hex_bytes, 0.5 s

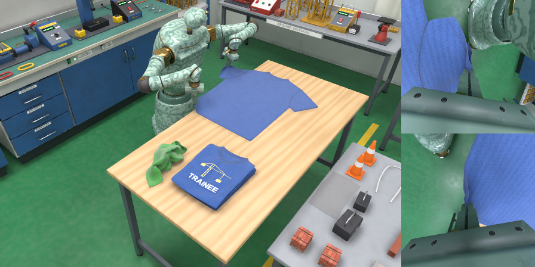R -46 1195 1709, 0 100 0, 100 0 -2, 3. L 181 1185 2141, -18 97 15, -54 -23 81, 3. Base. Camera 2033, -1 65 76, 100 1 0

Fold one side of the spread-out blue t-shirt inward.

7AF86F7B880F84D987FE67E376D60A92A7BC75EFFF800800800
